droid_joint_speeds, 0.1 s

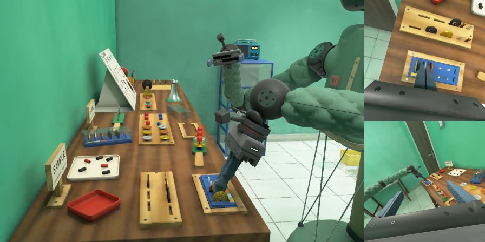R joints 36 47 -21 138 -98 43 10, 595 -91 260, 38 92 -7, 90 -39 -19, 110. L joints 70 76 -68 112 -109 72 35, 759 495 53, 45 -2 -89, -4 -100 0, 2. Torso joints 483. Base. Camera 962 1151 383, -16 -95 -27, -99 16 2

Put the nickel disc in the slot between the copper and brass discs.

[0.00, 0.00, 0.00, 0.00, 0.00, 0.00, 0.00, 0.00, -0.03, 0.00, -0.01, 0.00, -0.02, -0.03, 0.01, 1.00, 0.000, 0.000, 0.000, 0.00]
